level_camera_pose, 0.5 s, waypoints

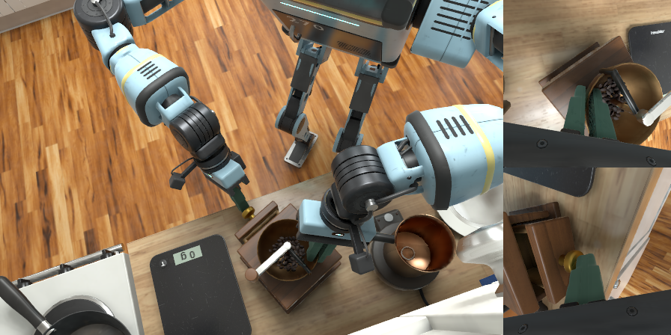R -111 783 226, 31 82 -49, -60 57 57, 0. L 33 688 107, -27 91 -32, -96 -25 11, 7. Camera 1739, -11 92 37, 99 12 0
R472696307531582451440557557000 L508672277473591468404475511007

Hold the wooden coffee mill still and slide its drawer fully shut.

R477696301532581451440557556000 L508673277472590468404474511000
